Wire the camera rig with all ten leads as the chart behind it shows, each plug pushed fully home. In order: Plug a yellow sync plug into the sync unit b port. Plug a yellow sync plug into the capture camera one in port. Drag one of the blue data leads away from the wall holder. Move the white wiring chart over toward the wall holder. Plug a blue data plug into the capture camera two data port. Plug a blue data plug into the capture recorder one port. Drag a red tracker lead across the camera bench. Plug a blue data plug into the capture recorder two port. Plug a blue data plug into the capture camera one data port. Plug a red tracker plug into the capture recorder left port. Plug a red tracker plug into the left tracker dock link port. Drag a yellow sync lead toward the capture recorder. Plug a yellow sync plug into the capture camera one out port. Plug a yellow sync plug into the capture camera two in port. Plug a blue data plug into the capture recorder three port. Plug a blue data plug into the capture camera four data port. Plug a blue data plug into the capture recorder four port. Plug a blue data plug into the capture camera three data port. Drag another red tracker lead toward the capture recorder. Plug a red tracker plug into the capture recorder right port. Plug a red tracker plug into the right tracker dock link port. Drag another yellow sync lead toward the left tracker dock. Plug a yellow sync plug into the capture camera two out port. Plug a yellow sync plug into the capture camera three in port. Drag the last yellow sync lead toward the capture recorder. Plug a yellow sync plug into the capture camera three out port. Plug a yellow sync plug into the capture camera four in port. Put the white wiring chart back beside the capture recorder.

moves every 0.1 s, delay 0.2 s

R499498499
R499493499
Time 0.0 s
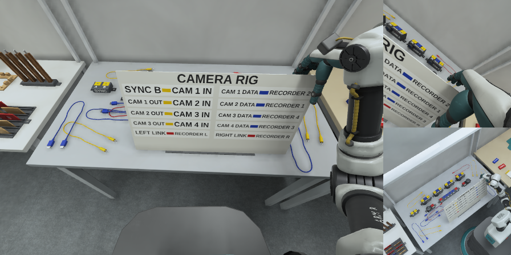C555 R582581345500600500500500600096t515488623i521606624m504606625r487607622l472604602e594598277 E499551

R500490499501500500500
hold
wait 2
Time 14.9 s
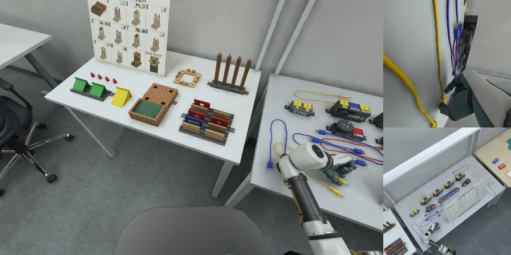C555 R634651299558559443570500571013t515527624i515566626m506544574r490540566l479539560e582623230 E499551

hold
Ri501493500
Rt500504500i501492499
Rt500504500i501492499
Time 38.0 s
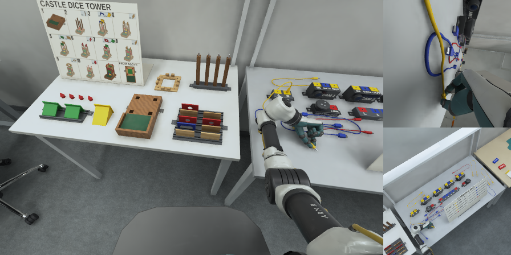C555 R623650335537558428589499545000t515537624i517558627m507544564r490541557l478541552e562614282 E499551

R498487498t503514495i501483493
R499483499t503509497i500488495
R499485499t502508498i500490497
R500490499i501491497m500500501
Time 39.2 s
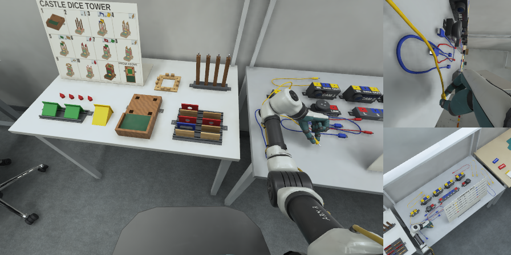C555 R621640336534568435589499546001t517536625i516558626m507545563r490543556l478541551e564615279 E499551

R492487512528498514500t500510497i502490497
R492488511528498513500
R493490510526498512500l501500500
R494492508520499509500t500509497
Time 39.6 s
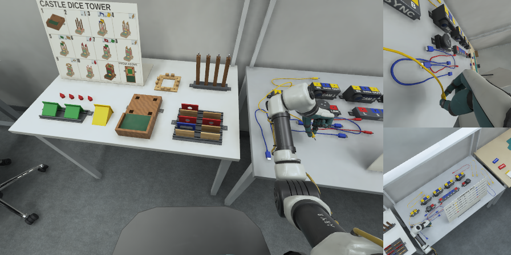C555 R618637342522591465588497548000t516536625i516558626m507545563r490543556l478541551e569618273 E499551

R496493506515499507500i501490497
R497495503508499504500
hold
hold
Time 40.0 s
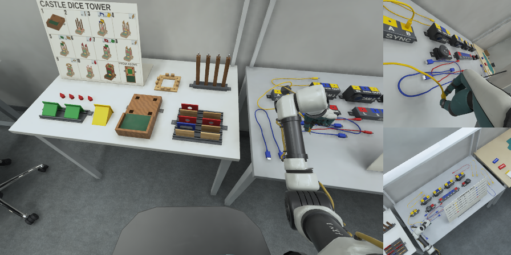C555 R616635346513598486587495548000t516536624i516558626m507545563r490543556l478541551e574619267 E499551

hold
hold
B500498500
B500492502
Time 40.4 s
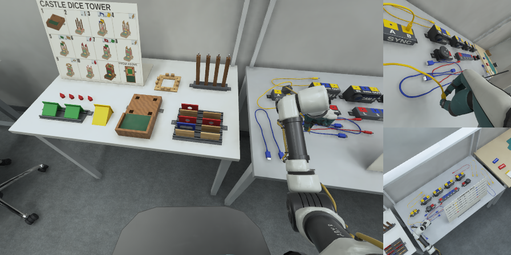C555 R616635346513598486587495549000t516536624i516558626m507545563r490543556l478541551e574619267 E499551

B501483504
B502473506
B502465508
B503457510
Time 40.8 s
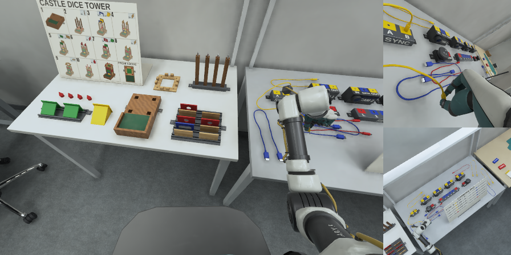C555 R617635346514598486587495549000t516536624i516558626m507545563r490543556l478541551e576619267 E499551

B503452511
B503448512
B503444513
B504443513
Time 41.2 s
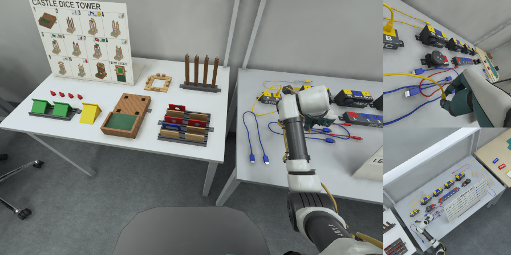C555 R617635346513598486587495549000t516536624i516558626m507545563r490543556l478541551e575619267 E499551

B504443513
B504445513
B503448512
R497497499501500500500 B503452511
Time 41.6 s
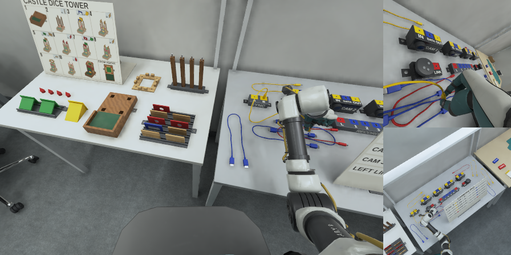C555 R616636346513598486587495549000t516536624i516558626m507545563r490543556l478541551e573619267 E499551

B502458509
B502464508
B502473506
B501483504
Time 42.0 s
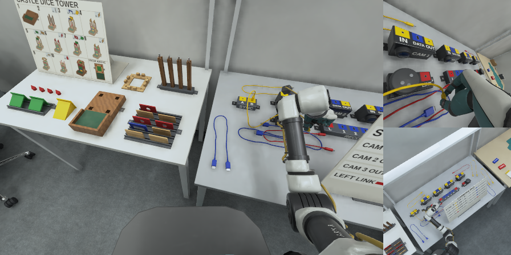C555 R616635346513598487587495548000t516536624i516558626m507545563r490543556l478541551e573619267 E499551

B500492502
hold
hold
hold
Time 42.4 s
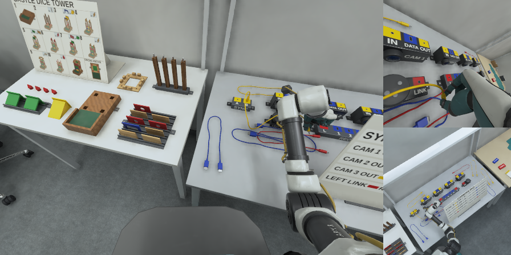C555 R615635346513598487587495548000t516536624i516558626m507545563r490543556l478541551e573619267 E499551

hold
hold
hold
hold
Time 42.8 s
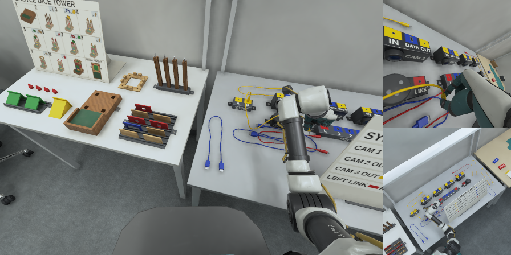C555 R616635346513598487587495549000t516536624i516558626m507545563r490543556l478541551e574619267 E499551

hold
hold
hold
R496494510505500503500
R493489522510500507500
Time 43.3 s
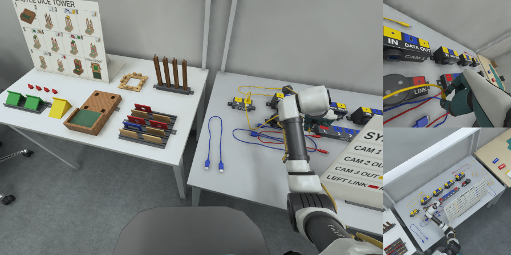C555 R616635346513598487587495548000t516536624i516558626m507545563r490543556l478541551e574619267 E499551

R489483537517499511500
R487480547521499514500
R484477555525498516500
R483475559527499518500t500511497i502488496
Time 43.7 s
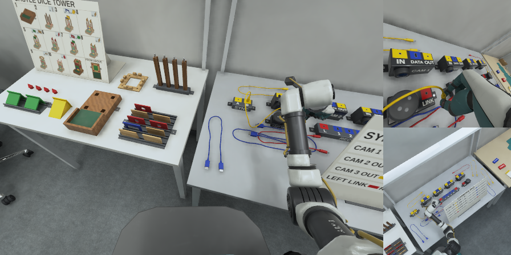C555 R613631359501600505587497548000t515536624i516558626m507545563r490543556l478541551e575616272 E499551

R483477558527499518500t500513496i502487495
R484480553525499516500t500514495i502485494
R487491541519499512500t502516494i503484494
R490500529514499509500t502518493i503483493m500500499
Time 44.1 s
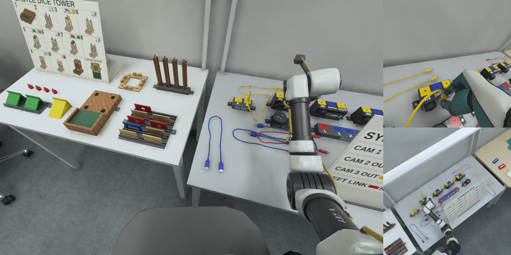C555 R606623382479590538587500549000t514536624i516557626m507545563r490543556l478541551e574611280 E499551

R494503515508499505500t503519493i503482493
R497501505504500502500
Rt502513496i502487495l500501499
Rt502508498i502491497
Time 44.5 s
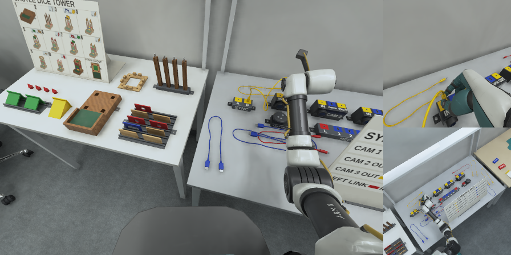C555 R604623391471583549587501550000t514536624i516557626m507545563r490543556l478541551e573610281 E499551

Rt502509497
Rm500500501l500499501
Ri501491497
hold
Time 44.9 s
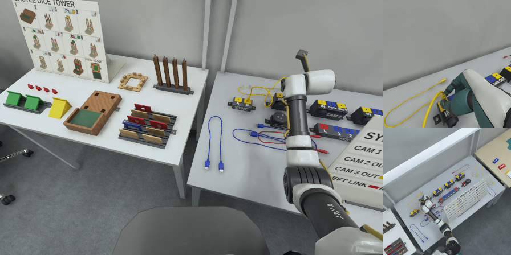C555 R604623391472582549587500550000t514536624i517557626m507545563r490543556l478542551e573610281 E499551

hold
hold
hold
hold
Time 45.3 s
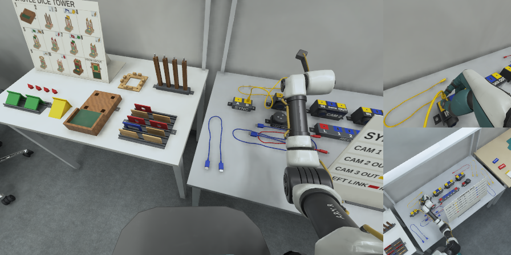C555 R604623391472583549587500550000t514536624i516557626m507545563r490543556l478541552e573610281 E499551

R501504500502500502500
R502510501504500503500
R502512500t503510497
R500508500502500501500
R499505499
R498504499
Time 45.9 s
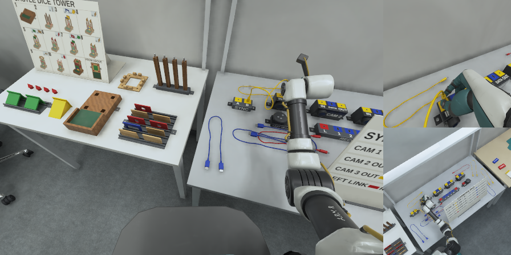C555 R604627391469580552587501550001t515536624i516557626m507545563r490543556l478541552e574611279 E499551

R499503499
R499502499
R499502499
R499502499
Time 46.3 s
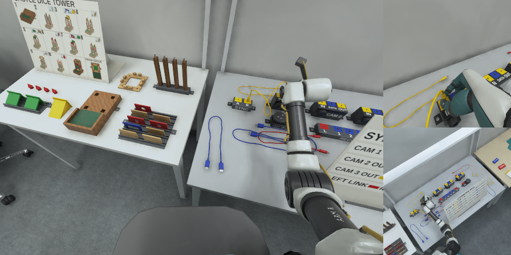C555 R604629391469580552587501550001t515536624i516557626m507545563r490543556l478541552e573612279 E499551

R499501499
R499500499
R499499499
hold
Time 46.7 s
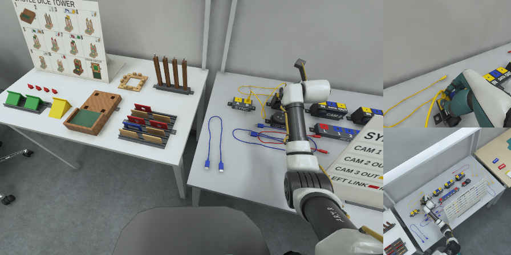C555 R604630391469580552587501550001t515536624i516557626m507545563r490543556l478541552e573612279 E499551

hold
hold
R499502499
R499506499
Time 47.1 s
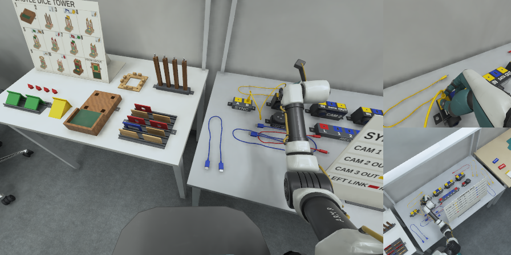C555 R604631392469580552587501550001t515536624i516557626m507545563r490543556l478541552e573612279 E499551

R499508498500503500500
R498507498500508500500t501512497i501490497
R497505498500513500500t502513496i502488496
R496505498499515500500t501515495i502486495l501501499
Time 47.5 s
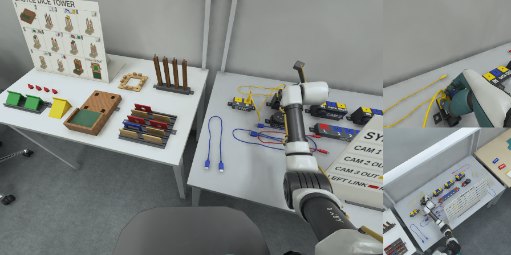C555 R605632392470579553588501548000t516536624i516557626m507545563r490543556l478541552e572613279 E499551

R496504499499515500500t501516494i503484494m500500499
R496504499499513500500t500517494i503482493
Rt500518494i503481493
R498503499499504500500t500517494
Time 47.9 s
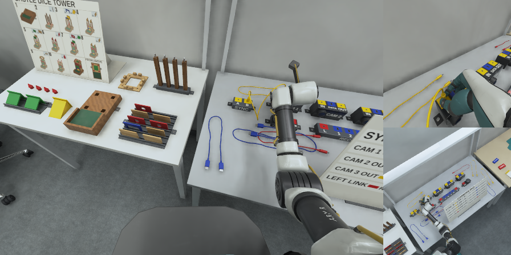C555 R604633392481579558595501531000t517537624i516558626m507545563r490543556l478542551e566614281 E499551

hold
hold
hold
R498504499
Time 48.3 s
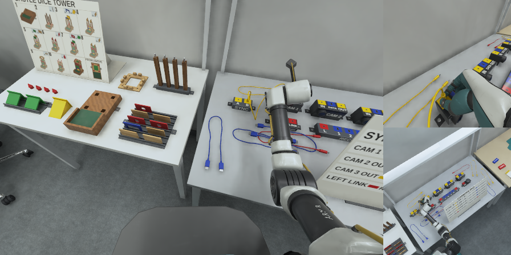C555 R604633392484579559597500526000t517537624i516557626m507545562r490543556l478542551e565614281 E499551

R498506499t500518493i504480492
R498508499500499501500t500519493
R499509499500496501500
R500508500500492500500i498479491
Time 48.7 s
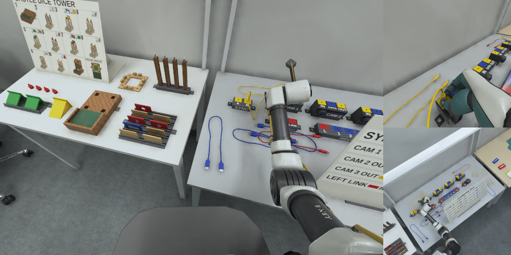C555 R604633392484580558597500526000t517537624i520558627m507545562r490543556l478542551e565614281 E499551

R500507501499488500500
R500506501499485500500t504518493
R501505501499485500500
R500504501499487500500t506517493i496479490
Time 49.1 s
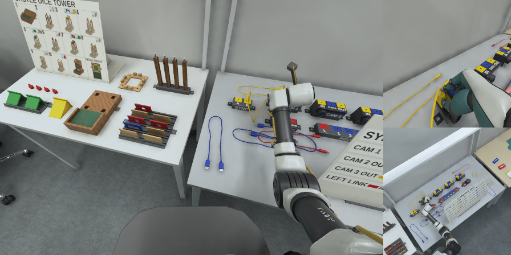C555 R605634392477579557593501536000t514539624i524557626m507545562r490543556l478542551e569614279 E499551

R499504501499492500500
Rt507518493
Ri500480491
hold
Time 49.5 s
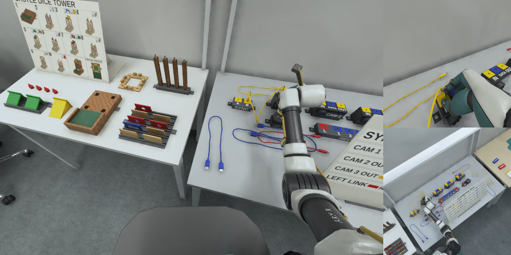C555 R605634392470579553587501549000t514538624i519557626m507545562r490543556l478542551e573613279 E499551

hold
hold
R498501500t504509497i500490496
R499498500498499499500t499500500i501500500
R498493501493499496500t500498500i500502500
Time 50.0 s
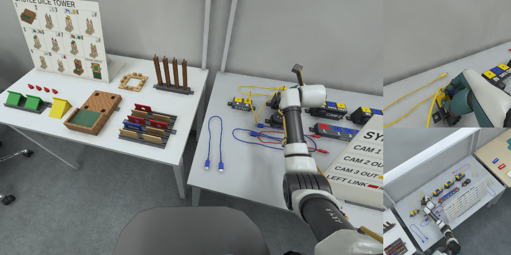C555 R605635392469579553587501550000t515538624i519557626m507545562r490543556l478542551e573613279 E499551

R497488503487500492500t500496500i500503500
R496485504482500489500t501492500i499508499m500499503r500499502l500499501
R496484504481500488500t501491500i497507499m500499507r500497503l501497503
R497485503481500488500t501495501i497504500m500498507r500498506l500499504
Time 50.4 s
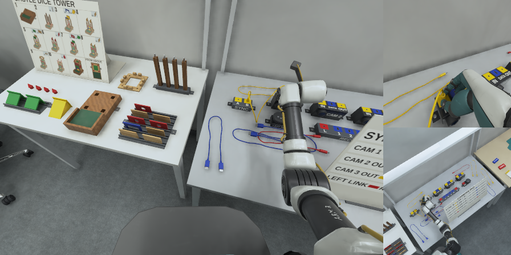C555 R604633392474587543587501550004t514534624i519560626m507545563r490543556l478542551e569609285 E499551

R497487504483500488500m500500506r500499504l500499503
R497491502488500492500t500501500i499499500m500500502l500499505
R498495500m500500502r500500502
Rm500500502r500500502l501500504
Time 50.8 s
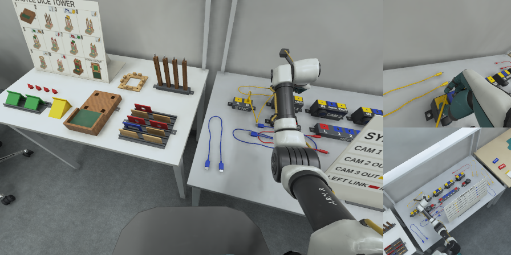C555 R604629393488597521587500550012t515527625i516566626m507543571r490540561l478540555e563600296 E499551

Rr500500502
Rm499500502r500500502
Rr500500502
hold
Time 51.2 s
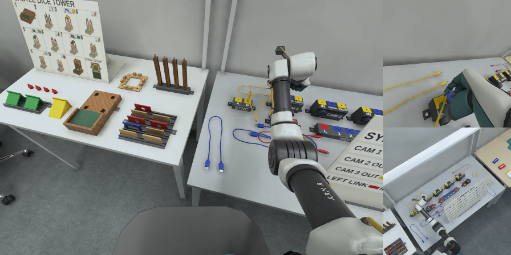C555 R604628392489598518587500550011t515528624i515565625m507543573r490540564l479539560e563600296 E499551

Rm500501501
hold
Rt500504500i500495500
R499499499
Rt500504500i500494500
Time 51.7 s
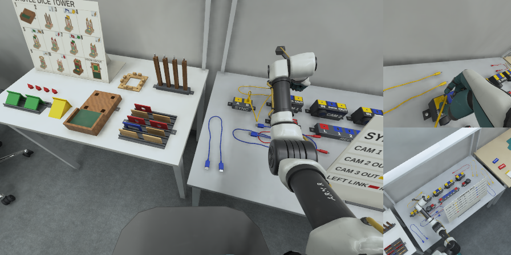C555 R604628392489598518587500550011t515529624i515565626m506544574r490540566l479539560e563600296 E499551

R500499499t500504500i501494500
Ri501494500
Rt500504500i501494500
Rt500504500i501494499
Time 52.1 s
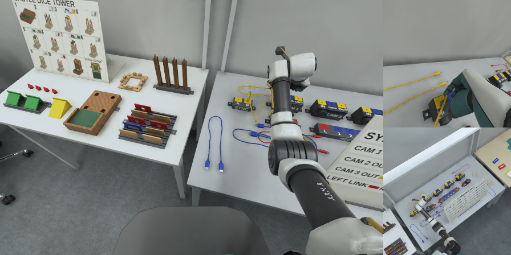C555 R604629392489598518587500550002t515534624i516558626m506544574r490540566l479539560e563600296 E499551

Rt500500501
R499499499t501507498i501491497m500500499l500500499
R499502499t501515495i502485494m500500497r500500497l500500497
R498505499t502520492i503480491
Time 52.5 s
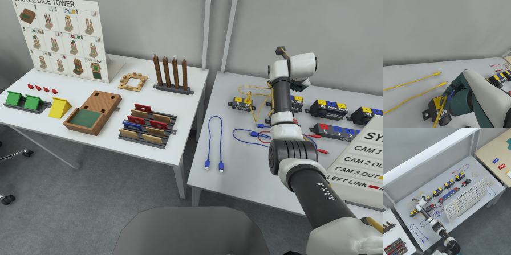C555 R604628393489598518587500550000t515535625i517554626m506544574r490540566l479539560e563600296 E499551

R498508498m500500497r500500497l501500497
R498511498i503481492m500500497r500500497l501501498
R498514498m500500497l501501498
R498517498m500500497r500500497l500500498
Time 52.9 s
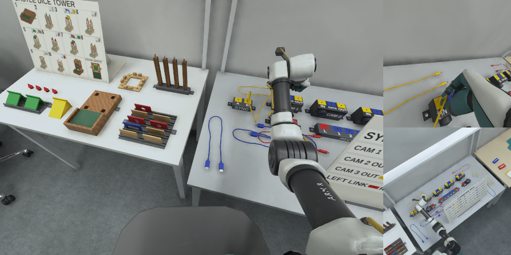C555 R605629393490598519587499550000t515537624i519553626m506544571r490540562l479540556e563600296 E499551

hold
Rm500500497r500501497l500500498
hold
Rm500500497l500501498
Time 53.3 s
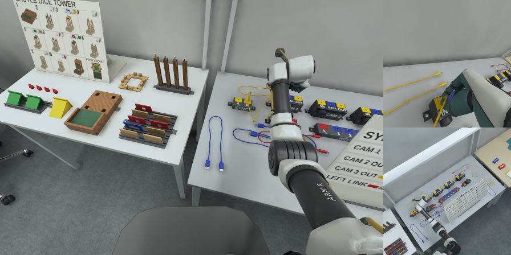C555 R605629394490597520587498550000t515537624i518552626m506544567r491540559l479540554e564600297 E499551

hold
R498511498t502516494i502484493r499501500
R499502499t501506498i500496497m500500504r499500503l501499502
R499497500t500495500i498509500m500499509r500499504l501499505
Rt501492501i498513500m500500509r500499508l500499504
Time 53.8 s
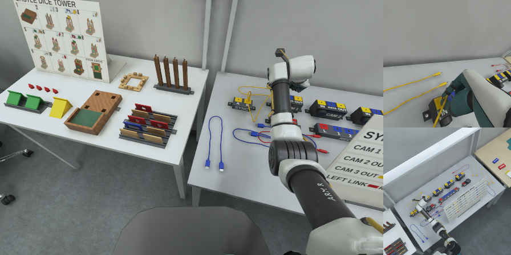C555 R605629394490598519587499550000t514536624i517552625m506544565r490541558l479541552e564600297 E499551

Rt501491501i498515501
Rt501493500i499508500r500501503l500500502
Rt500498500i499502500r500500501
Ri500499500l500500502
